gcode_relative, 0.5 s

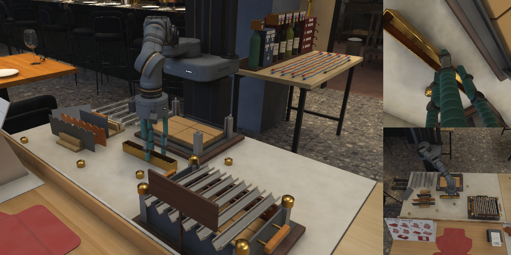R 596 357 31, 0 0 -100, -100 -7 0, 44. Base. Camera 1200 1071 544, -67 -61 -41, -67 74 0

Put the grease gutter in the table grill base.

G91 G1 X-3.6 Y-0.3 Z37.7 A0.0 B0.0 C0.0 S36.0
